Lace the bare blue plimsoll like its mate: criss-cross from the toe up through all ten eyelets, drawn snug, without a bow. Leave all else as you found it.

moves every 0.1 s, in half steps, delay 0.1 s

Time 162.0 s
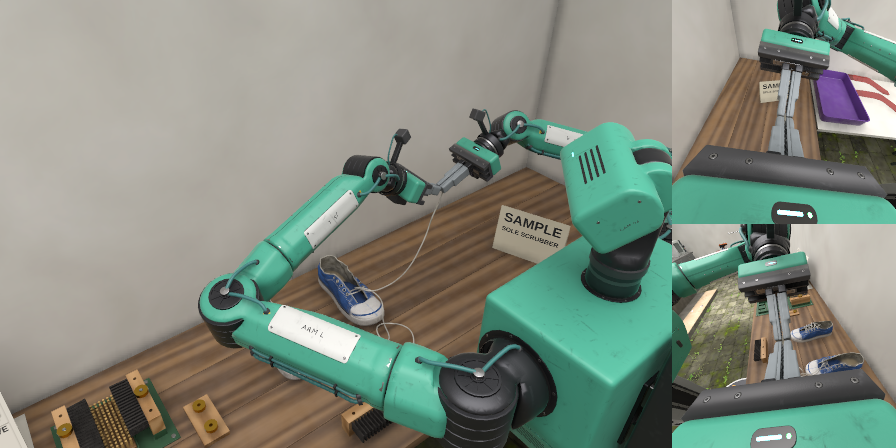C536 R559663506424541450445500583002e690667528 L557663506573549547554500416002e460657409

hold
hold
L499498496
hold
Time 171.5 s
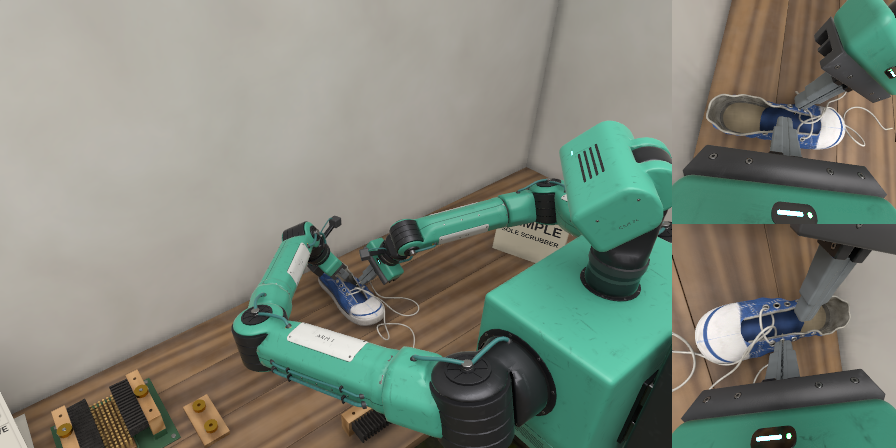C536 R516750526451585521450453573001e633689531 L505744527547583531554500416000e469683418

L500504502492500510500
L502512508486500521500
L502516512483500526500
L502520510481498528500
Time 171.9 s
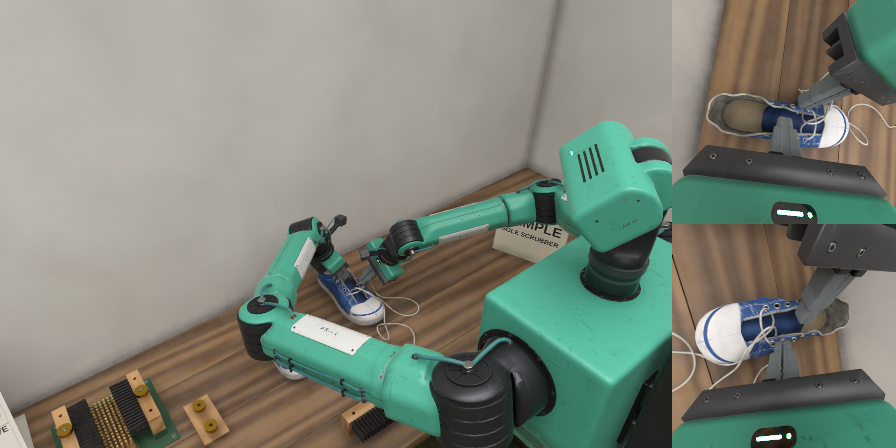C536 R516750526451585521450453573001e633689531 L505746528539589525554500416000e471680422

L503526504480498531500
L505530497481500528500
L512526487486500521500
L514516479493500514500
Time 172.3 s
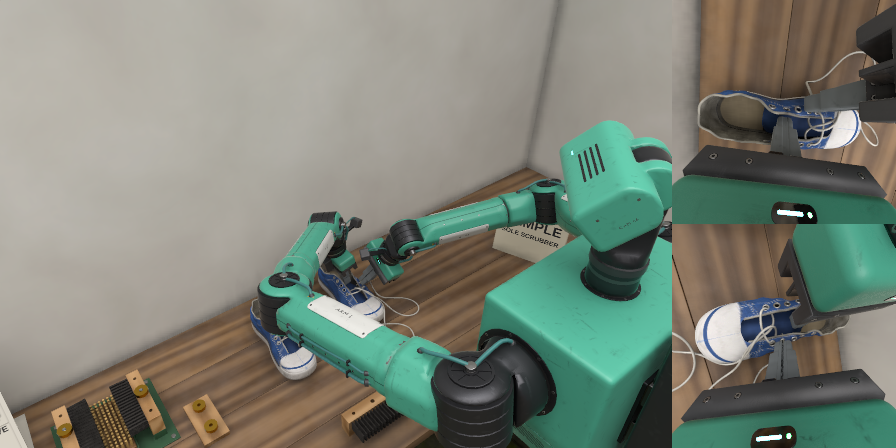C536 R516750526451585521450453573001e633689531 L506752529519597512555500416000e478676432

L513506475497500507500
L514500477498500502512
L511498485
hold
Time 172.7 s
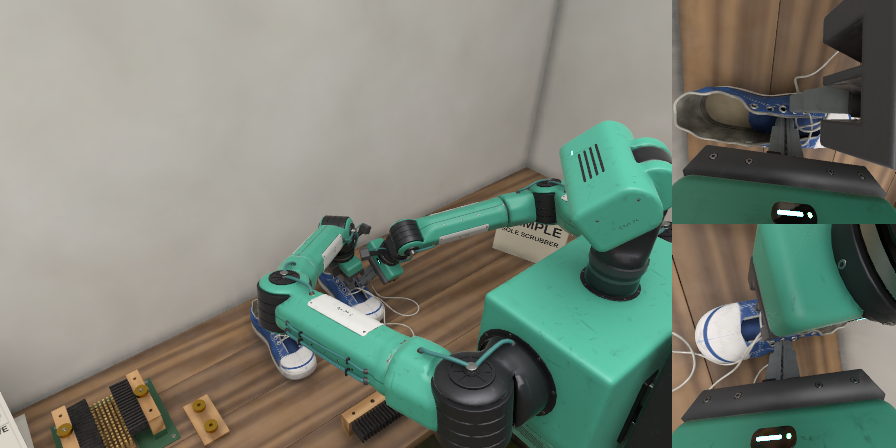C536 R516750526451585521450453573001e633689531 L509754524514599510555500416011e478674432

hold
L502498498502500498500
L504498501507500486500
L507496503516500476500
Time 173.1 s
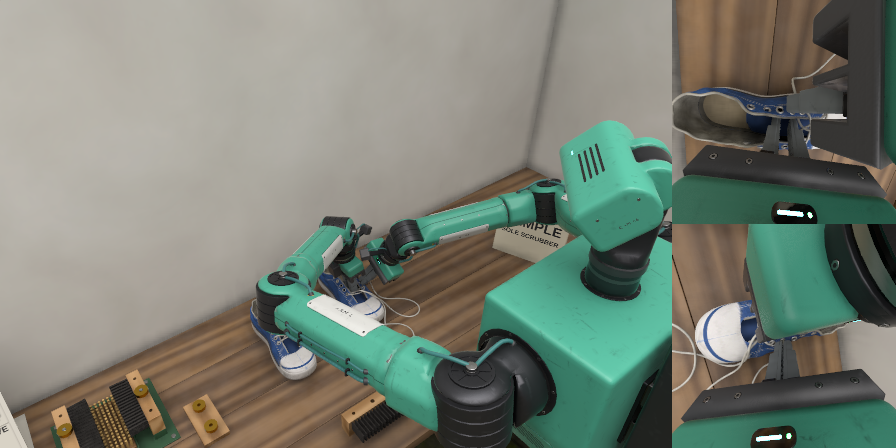C536 R516750526451585521450453573001e633689531 L510754524516598511555500416012e477674431

L509496504519500472500
L511496504519500474500
L508498500513500483500
L507498496
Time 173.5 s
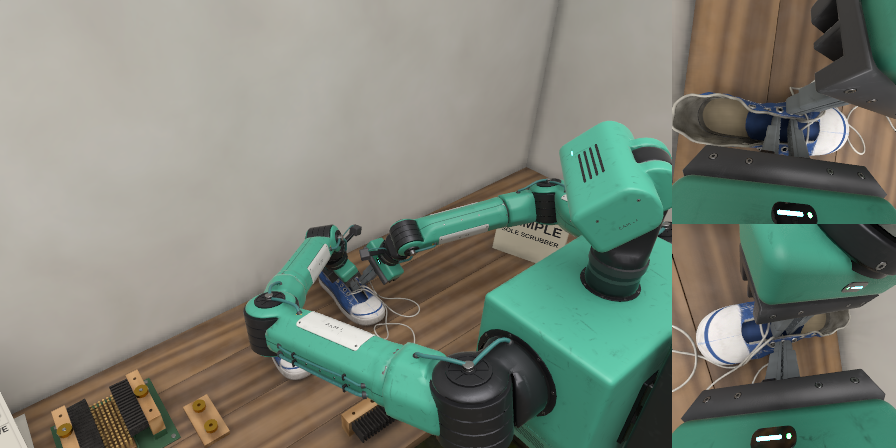C536 R516749526451585521450453573001e633689531 L511753525534591523555500416012e473681424

hold
hold
L504498499500500500488
hold
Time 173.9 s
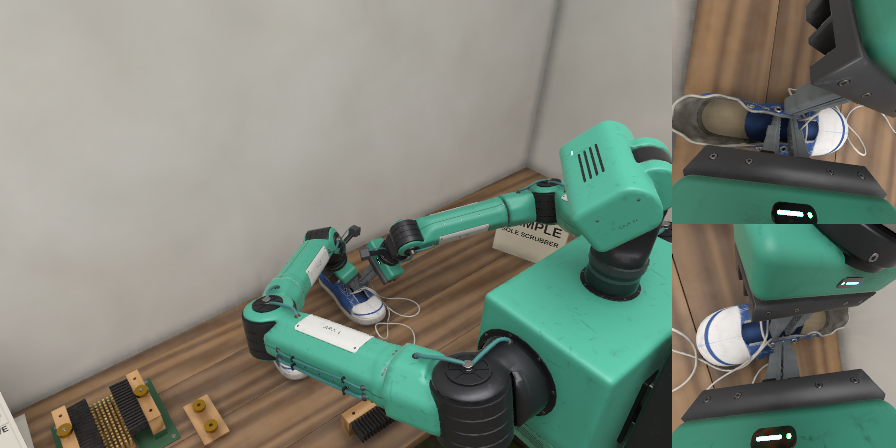C536 R516749526451585521450453573001e633689531 L512753525536590523555500416012e472682423

hold
hold
hold
hold
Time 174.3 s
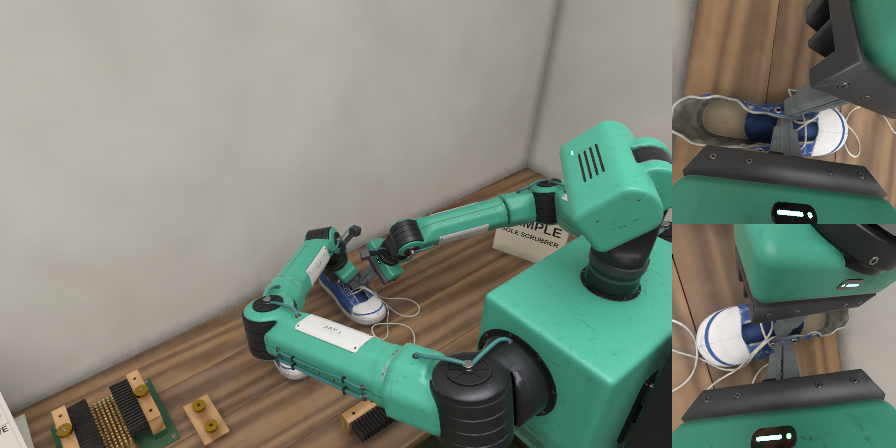C536 R516749526451585521450453573001e633689531 L512753525536590524555500416000e472682423

hold
hold
hold
hold
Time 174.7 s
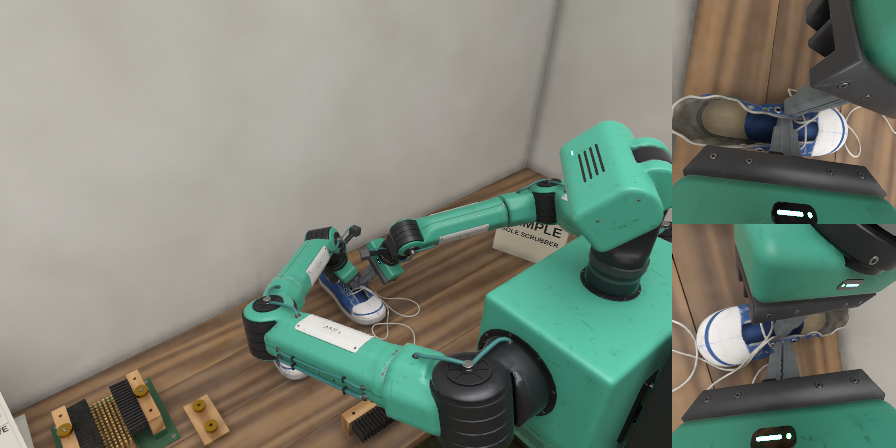C536 R516750526451585521450453573001e633689531 L512753525536590523555500416000e472682423

L495494495492498510500
R502498500 L486486493488496519500
R511492502500498500500 L482464500494496511500
R521486504500496500500 L480446504503498495500
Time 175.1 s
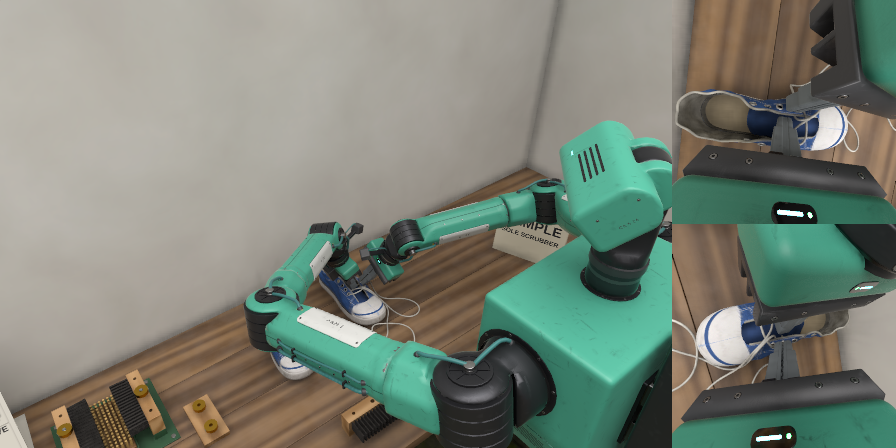C536 R516749526451585521450453573001e634689531 L510751524528594519556500417000e473678425

R526478505 L484440501512500481500
R529472504498496500500 L491448494519500474510
R534460505494496501500e537474511 L496454491521500471507
R534452507486496503500e543470511 L503454493522500469510
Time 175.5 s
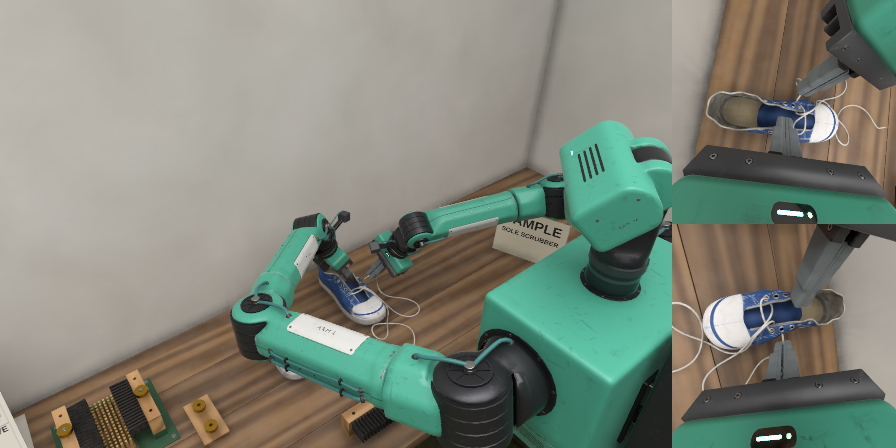C536 R522745528450585519448454572001e639687532 L507740525541587528557500418007e468677419

R524458505477496505500 L513460495522500469500
R510468500469494507500 L524468497522500469508
R502472500467494507500 L535472499522500469500
R500474498465494507500 L543476499523500471508
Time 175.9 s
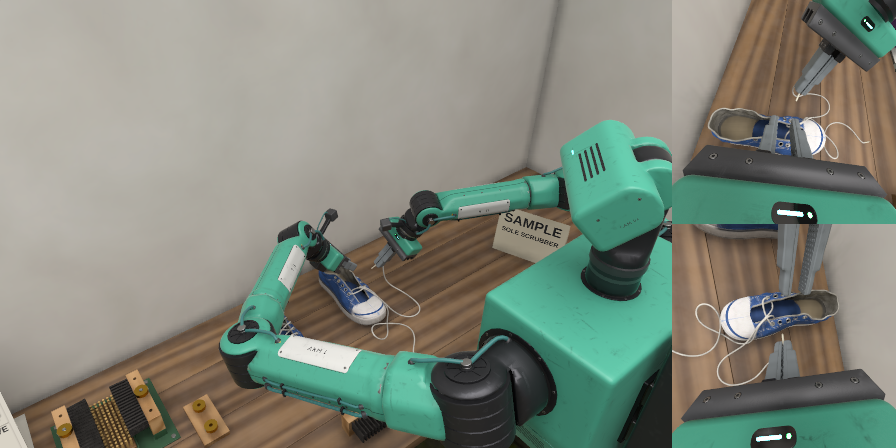C536 R526736528447585501447466578001e648682534 L510732524559569541557500418018e464684410

R502474498465492507500 L545480499521500473500
R504474497467492507500 L540482498517500476500e510540488
R502474498467494507500 L524488497509500486500
R502472498465494507500 L508496498503500495500
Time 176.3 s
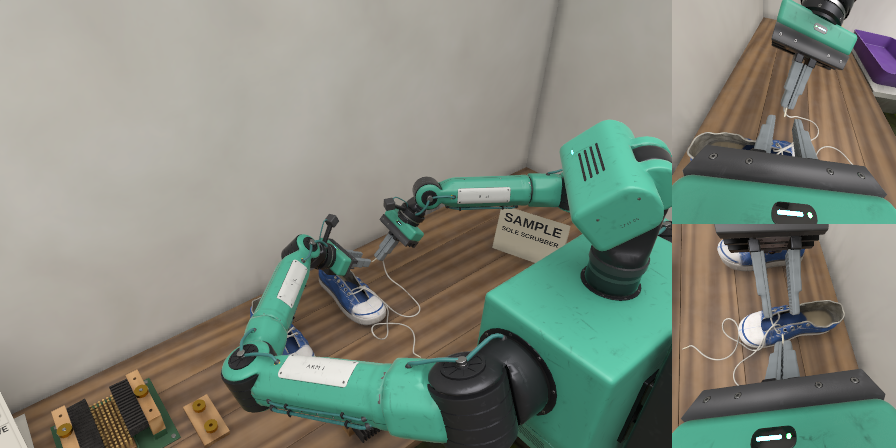C536 R526731529443579477444484582001e651684534 L519728524571550549557500418026e465694405

R502474498467494507500
R502476498473494506500
R502486498484496503500
hold
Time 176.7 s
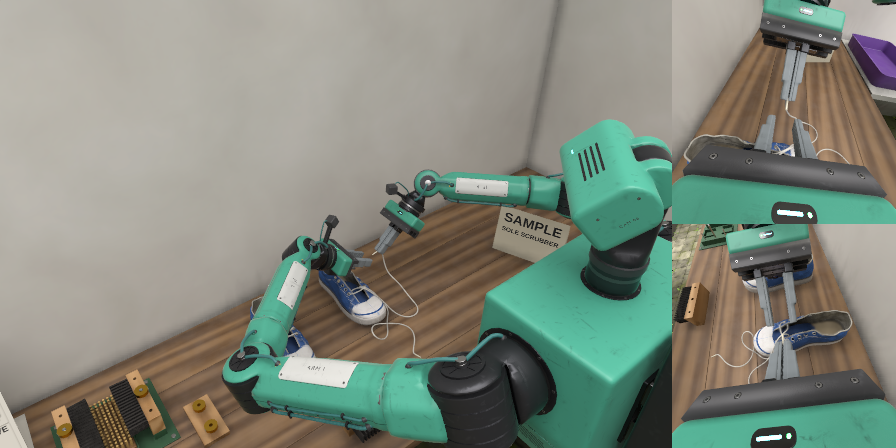C536 R526726529441569457441500581001e650687532 L519728524571550550557500418026e465695404

hold
hold
hold
hold
L511496506500500500497
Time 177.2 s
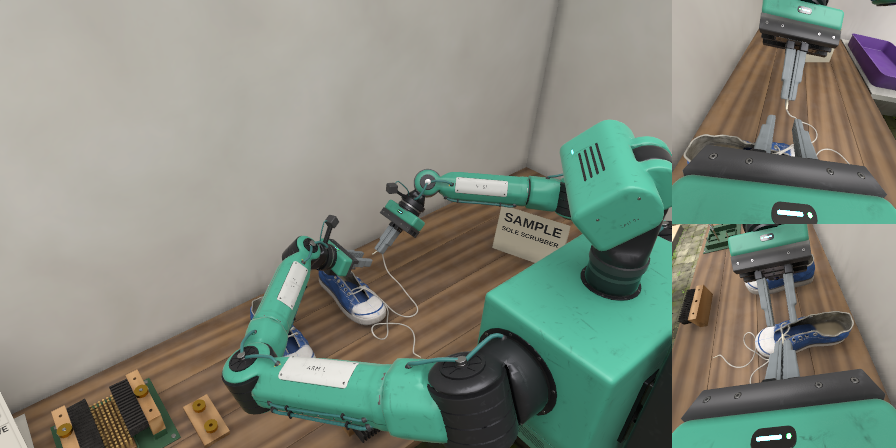C536 R527726529441568457441500581001e650688532 L519728524571550550557500418026e465695404

L523494512500500500494
L528492515
L526492515
hold
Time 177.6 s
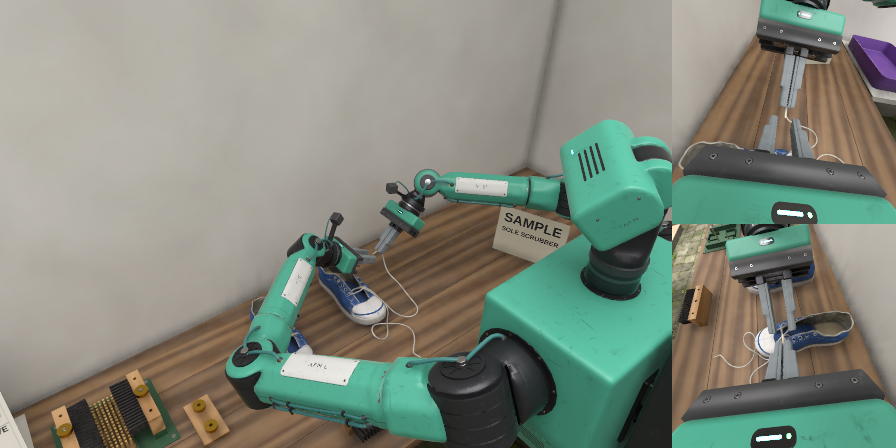C536 R527726529441568457441500581001e650688532 L523727526571550549557500418020e467694407

L504498499
hold
L502498498500500500480
hold
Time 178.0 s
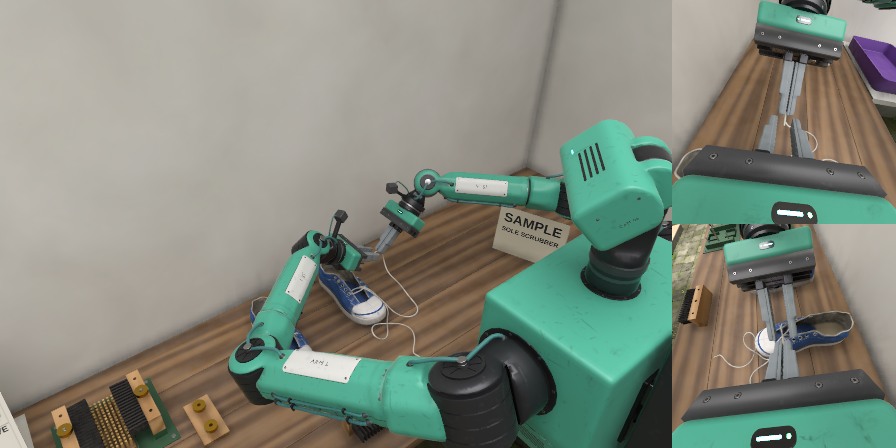C536 R526726529441568457441500581001e650688532 L525727528571550549557500418020e467694409

hold
hold
hold
hold
R500496498500500500512
